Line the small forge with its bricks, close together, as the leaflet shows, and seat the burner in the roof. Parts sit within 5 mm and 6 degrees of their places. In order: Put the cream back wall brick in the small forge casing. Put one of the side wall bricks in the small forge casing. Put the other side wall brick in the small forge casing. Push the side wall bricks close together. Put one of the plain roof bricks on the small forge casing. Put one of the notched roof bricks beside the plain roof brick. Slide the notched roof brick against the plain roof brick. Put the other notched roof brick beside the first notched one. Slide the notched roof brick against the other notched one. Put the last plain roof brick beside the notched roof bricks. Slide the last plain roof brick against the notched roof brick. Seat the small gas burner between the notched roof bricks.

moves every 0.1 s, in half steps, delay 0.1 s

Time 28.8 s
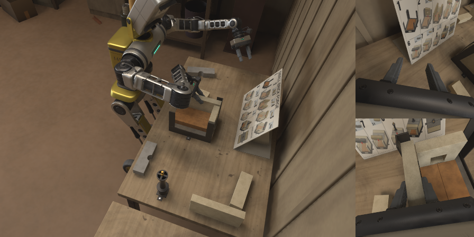C551 R544768501565573477467500406034e510703445 L608744562533564431410500457052e534737636

hold
hold
R498498501 L500498500
R500484500 L500490500
R500466500500500500510 L500478500
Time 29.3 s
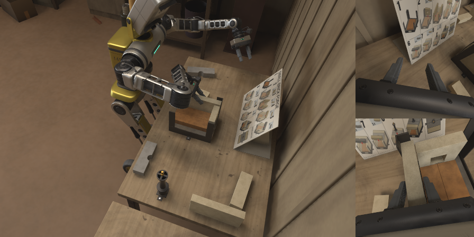C551 R544768501565573477467500406038e510703445 L608744562533564431410500457052e534737636

R493448503 L500464500
R488436496501500502510 L500460500
R491438462503500507500 L500466500
R499450427506500515500e426464422 L499476498
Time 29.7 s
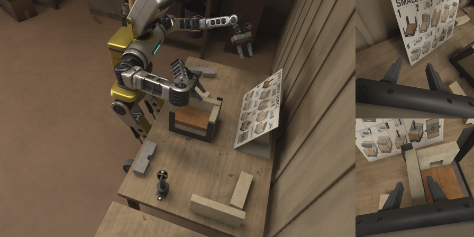C551 R542757501564573478467500406053e508698443 L608738562533564431410500457052e536735635

R501466405505500517500e406474411
R498480397505500517500e397490416 L500496500
R491488396506500515500e390502425
R485492394505500513503
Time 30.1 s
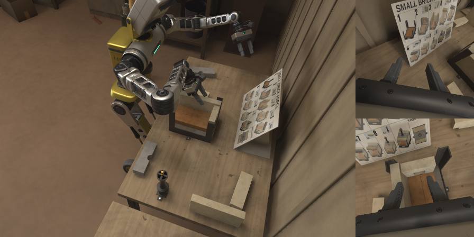C551 R542749482555581481467500406053e489692425 L608734562533564431410500457052e537734635

R483496393504500509500
R485498392503500507500
R488500390500500506500
R493500391500502504500
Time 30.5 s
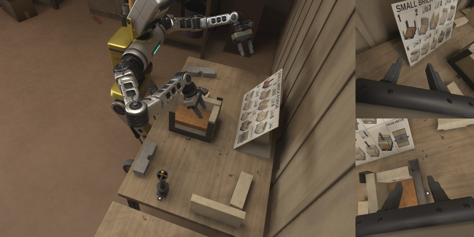C551 R539748459549586484467501405056e465696413 L608734562533564431410500457052e537734635

R495504392e427514490
R495504392
R495504392
R495506392499500496503
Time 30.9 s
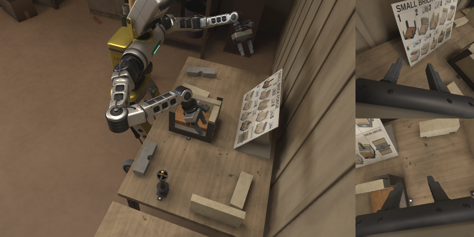C551 R538748435547587484467500406056e448700410 L608734562533564431410500457052e537734635

R497506391497500493500
R498504389496500491500
R499504390496500489500
R499504390493500488500
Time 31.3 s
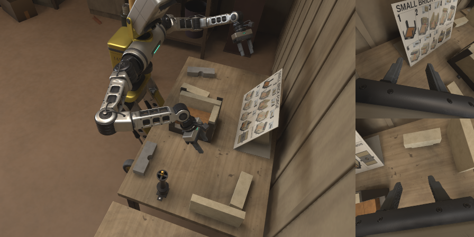C551 R538750411551585483467501406059e438704411 L608734562533564431410500457052e537734635

R497506391494500485500
R499504390493500481500
R498502389492500480500
R502500392492500480500
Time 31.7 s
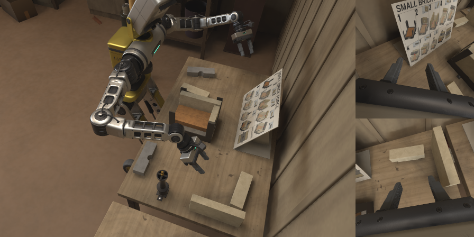C551 R538751387560578480467500406059e434706411 L608734562533564431410500457052e537734635

R502498398491500478500
R502498409491500478500
R500496431493500483500
R500496457496500489500
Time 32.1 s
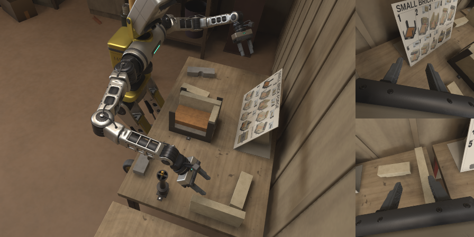C551 R538751365571566476467500406059e435707411 L608734562533564431410500457052e537734635

R501498480
hold
hold
hold
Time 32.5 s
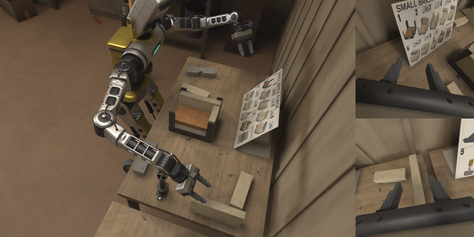C551 R538750359574562474467500406059e436708411 L608734562533564431410500457052e537734635

hold
hold
R501500502
hold
hold
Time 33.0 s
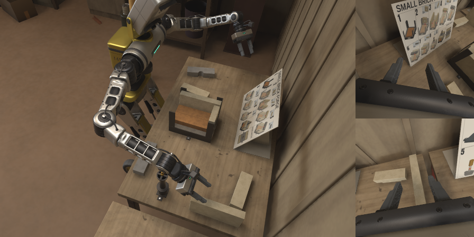C551 R538750359574562474467500406059e436708411 L608734562533564431410500457052e537734635

R502504499
R509516496
R521530494
R535548490
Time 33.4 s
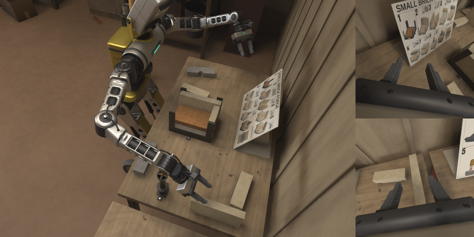C551 R539753359574562474467500405059e437708411 L608734562533564431410500457052e537734635

R544562487
R548568485
R545566484499502498492
R536554488
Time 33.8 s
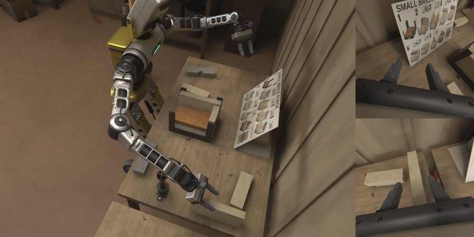C551 R549766356574562475467500405059e449712410 L608734562533564431410500457052e537734635

R528540489500500500487
R522530491 L500500500
R517526495
R509516496
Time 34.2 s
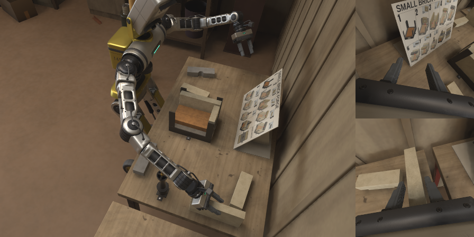C551 R555774354575562475467501406044e460718412 L608734562533564431410500457052e537734635

hold
hold
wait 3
R499498498
hold
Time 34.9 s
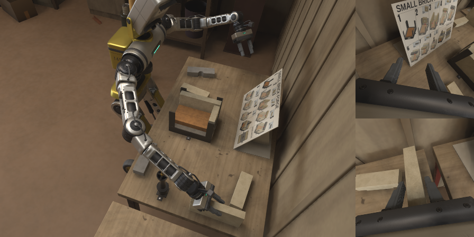C551 R556776354574562474467500406044e463720413 L608734562533564431410500457052e537734635

hold
hold
R500500500500500500460
R500500500500500500460
R500500500500500500464
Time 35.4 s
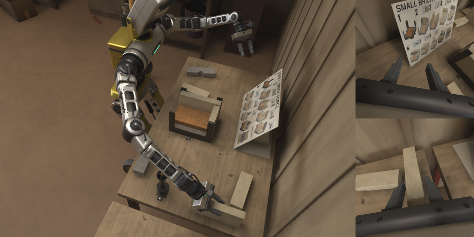C551 R556775353574562474467500406036e463720413 L608734562533564431410500457052e537734635

hold
R500492500
R500480500
R500458500
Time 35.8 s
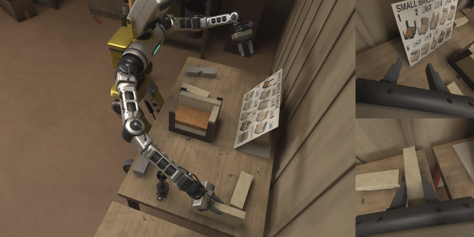C551 R555775354574562474467500406032e462720413 L608734562533565431410500457052e537734635

R501434502
R500424522499498498500
R500430558499494498500
R500438586499492498500
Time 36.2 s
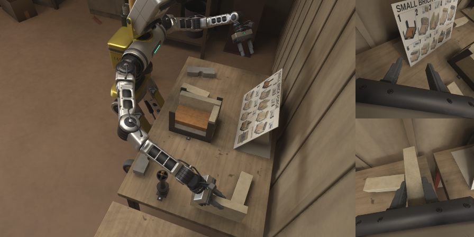C551 R556763357574562475468500405032e458713411 L608734562533565431410500457052e537734635

R499442595499492498500
R501442594499490498500
R501444594500490500500
R502442596502490499500
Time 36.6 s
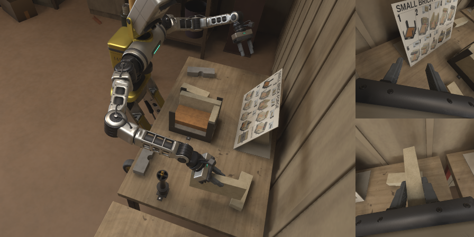C551 R555751376576562479474500403032e447706410 L608734562533565431410500457052e537734635

R502442596501490497500e475486503
R502444592499490498500
R502446585499490498500
R500456571499492498500
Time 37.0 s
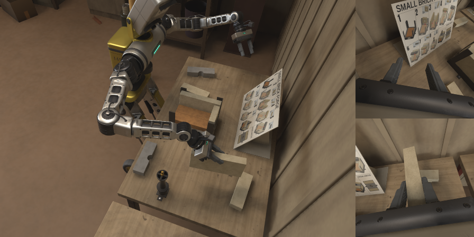C551 R555740396577562484480500402032e441704410 L608734562533564431410500457052e537734635

R500468549
R500480528500496500500
R501490513
hold
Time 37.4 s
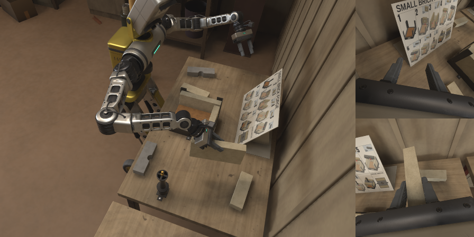C551 R555735405578562487484500401032e440703410 L608734562533565431410500457052e537734635

hold
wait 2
B499500500
B492500496
B478500490
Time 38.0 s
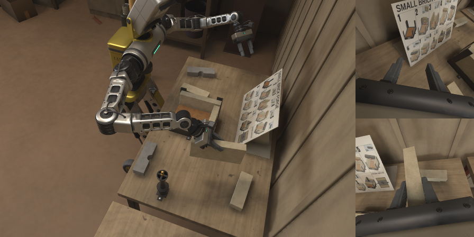C551 R555735406578562487484500401032e440703410 L608735562533565431410500457052e537734635

B463501483
B451501478
L496498501 B444501474
R496494501 B442501474
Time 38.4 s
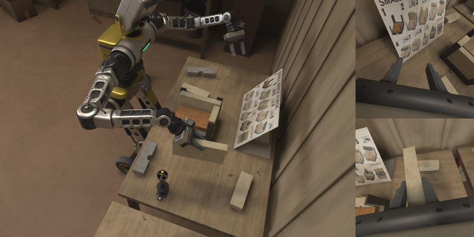C551 R531735406577562483478500402032e421703416 L593734559529565429407500462052e528734636

B447501475
L500500500 B456501479
B468501485
R504500500 L503502501 B484501493
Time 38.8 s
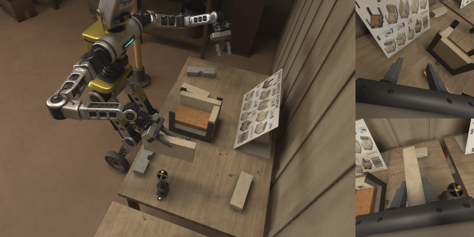C551 R501734409576561478471500404032e390703427 L573734557524564427405500469052e513734638

R504498500
hold
hold
hold
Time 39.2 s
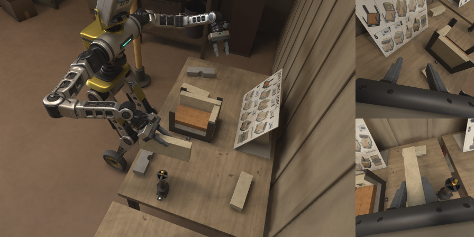C551 R499735409575562477471500404032e385703430 L572735558524565427405500469052e510734639

hold
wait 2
R501494502
R510488509498500494500
R523478521496500489500
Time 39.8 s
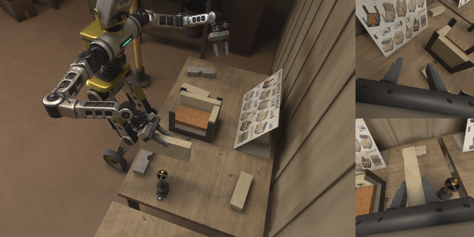C551 R499734410575562477471500404032e385703430 L571734558524565427405500469052e511734639

R541466537495500483500
R554454549494502479500
R560450564494502479500
R561452572494500479500
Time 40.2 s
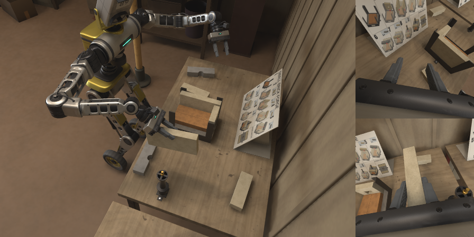C551 R507728416582551474470500405032e390702429 L571734558524565427405500469052e510734639

R559462578496500484500
R557472583496502491500e571482500
R552484587499502496500e577482504
R547494591501500502500e579480509
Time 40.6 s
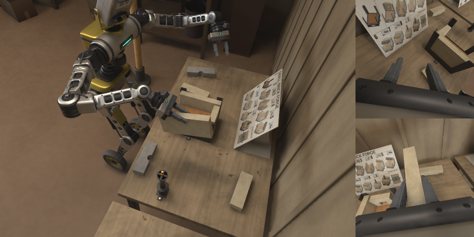C551 R520721433587541471469500405032e403699428 L571734558524565427405500469052e510734639

R539512592504500511500
R533522592507502517500
R524530587506502521500
R514532578507500523500e566482525
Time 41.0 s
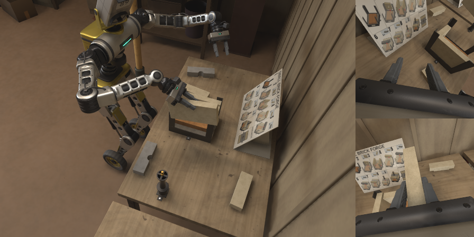C551 R529723453583548472467500405032e422695431 L571734558524565427405500469052e511734639

R505524556507500519500e548484522
R501514534504500511500e530490516
R500506515502500506500
hold
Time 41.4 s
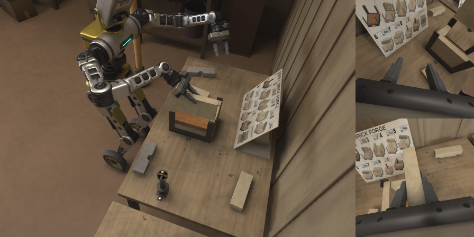C551 R531729466575561474467500406032e433693436 L571734558524565427405500469052e510734639

hold
hold
R498512501
R500528500
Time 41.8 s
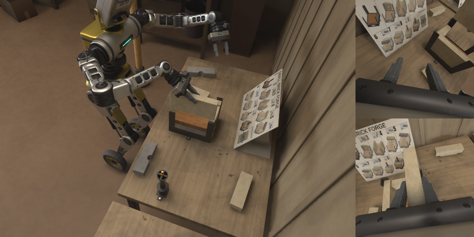C551 R531729466575561474467500406032e433693436 L571734558524564427405500469052e510734639

R500536496
R501532491
R501528491
R502522495
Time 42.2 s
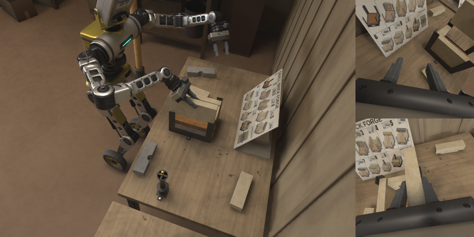C551 R532738465575561474467500406032e434697436 L571734558524565427405500469052e510734639

R499518496
R499516498
R499524498
R499534498e505508502
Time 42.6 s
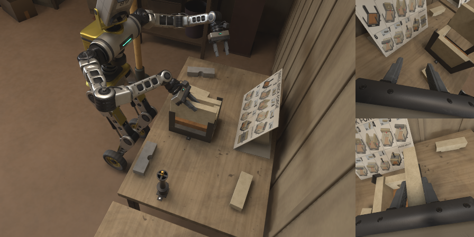C551 R532742465575561474467501406032e434699436 L571734558524564427405500469052e510734639

R499546498
R499550498
R499550498
R499544498
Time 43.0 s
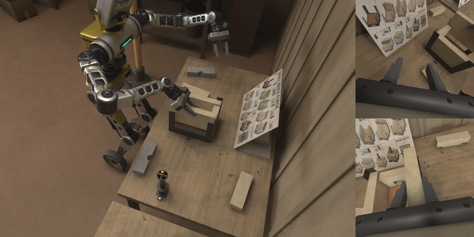C551 R532752465575561474467501406032e435703436 L571734558524564427405500469052e511734639

R499534498
R499524498
R499518498
R499518498
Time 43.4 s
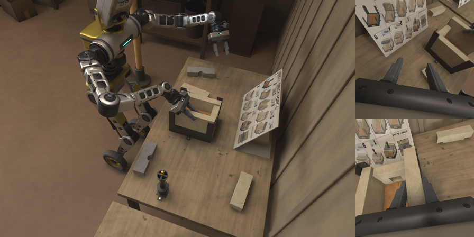C551 R532759465575561474467500406032e436708436 L571734558524564427405500469052e511734639

R499518498
R499518498
R499516498e506502504
R499516498
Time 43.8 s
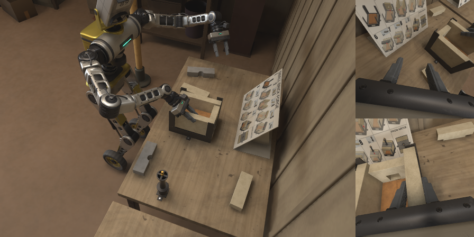C551 R532764465575561474467500406032e436711436 L571734558524564427405500469052e511734639

R497516499
R497514499
R499506498
hold
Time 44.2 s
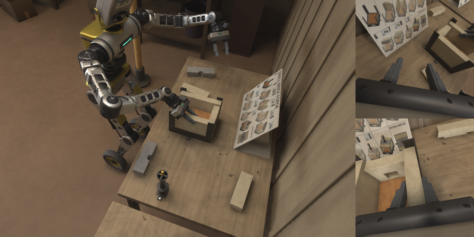C551 R532767465575561474467500406032e437712437 L571735558524564427405500469052e510733639

hold
R500498500
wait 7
R498498501500500500510
R500500500500500500506
hold
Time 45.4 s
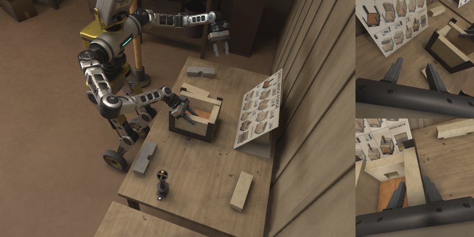C551 R532766465575561474467500406042e437712437 L571734558524564427405500469052e510733639

R500494500
R498480501501500502508
R496460501
R491442504500500500506
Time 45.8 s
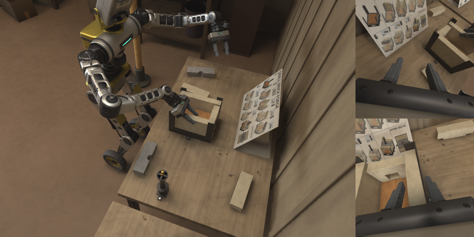C551 R532764465574562474467500406046e437711437 L571734558524564427405500469052e510733639

R480434508500492500500
R469434515500482500500e458456482
R462436517500474500500
R460438518500468500500
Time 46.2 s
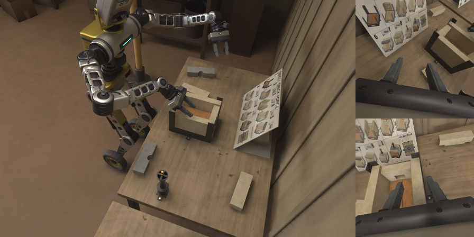C551 R527750467576561480475500403052e431703434 L571734558524564427405500469052e510733639

R460440518500464500500
R463440519500464500500
R463444519500466500500
R461452520500466500500
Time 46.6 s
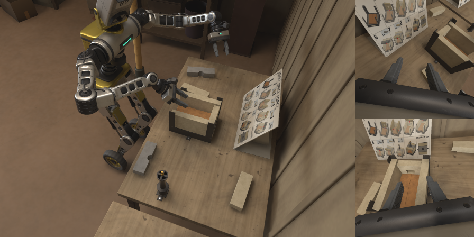C551 R518736471579561501501500400052e417697430 L571734558524564427405500469052e510734639

R460466518501466502500
R464482517501468502500e455494496
R471498514500474500500e467498498
R480510510500482500500
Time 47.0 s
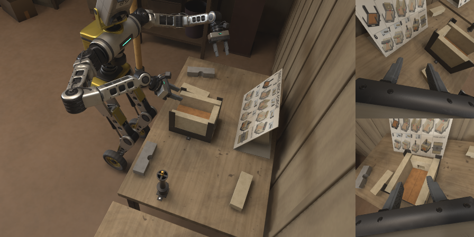C551 R510730475576562519525500403052e406695429 L571734558523564427405500469052e510733639

R489512504500490500500
hold
hold
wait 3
R500502500
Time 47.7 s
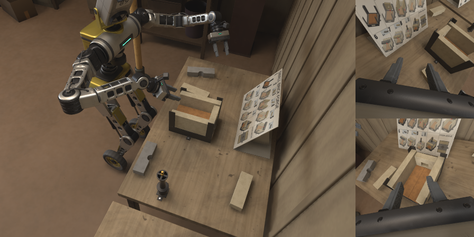C551 R508732476575561524531500405052e403696429 L571734558524564427405500469052e510733639

hold
hold
hold
B499500497
B495500488
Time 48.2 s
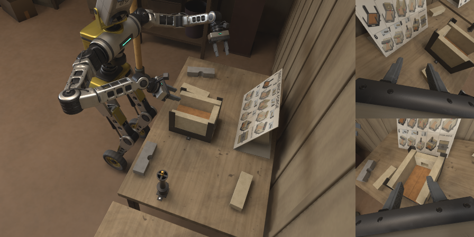C551 R508732476575561524531500405052e403696429 L571734558524564427405500469052e510733639

B489500475
R497500499 L497498499 B483501462
L497498497 B479501452
R497500499 B475501443
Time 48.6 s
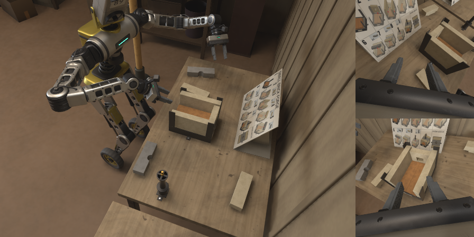C551 R496732471577562517522500402052e390696432 L566734547517564425403500478052e512733635

L499500498 B472501435
B469502428
B468503425
L500500500 B467503423
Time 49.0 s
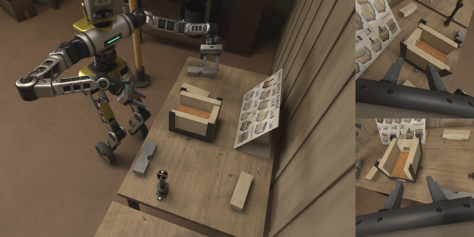C551 R465732463579561502502500400052e356696445 L550734523502565424400500498052e515733621

B467502424
B468502426
B471502430
B474502437
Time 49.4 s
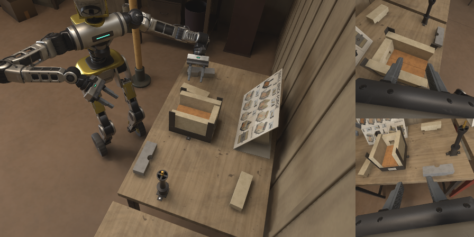C551 R431732462577561484479500402052e320696470 L527734501484565425402500521052e515733604

B477501446
L503500501 B480501455
B485500466
R503500501 B491500478
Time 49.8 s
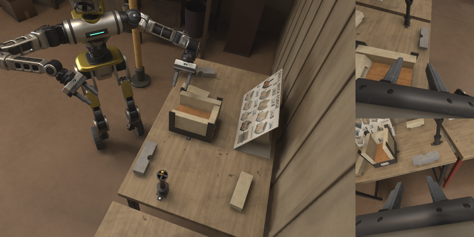C551 R408732466574561472464500407052e298696493 L508734490473565429407500536052e513733592

L503502501 B497500491
R504500499 B503500497
B511500496
B520500492
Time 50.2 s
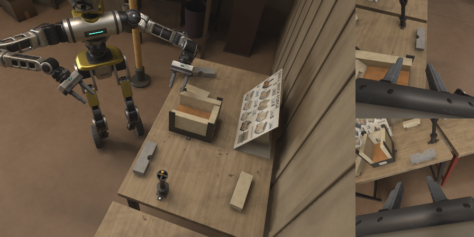C551 R404732466573561470462500408052e294696498 L506734487471564429408500538052e512733589

L501502497 B529500488
B536499484
B543499481
B550499479
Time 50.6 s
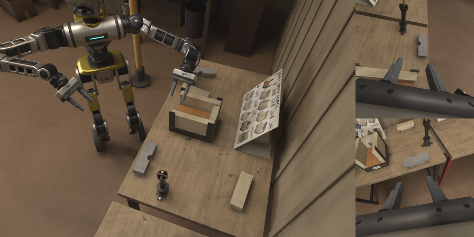C551 R404732453572561467458500409052e295696491 L507734470468564430409500542052e516733574

L499500496 B556499477
B560499474
B564498472
B567498471
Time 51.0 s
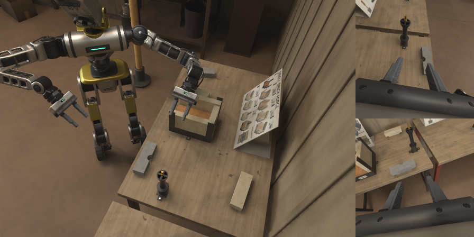C551 R403732429569561462451500413052e297696475 L506734438463564433413500549052e523733543

R499502498 B569498471
L500502500 B570498470
B570498470
B569498470
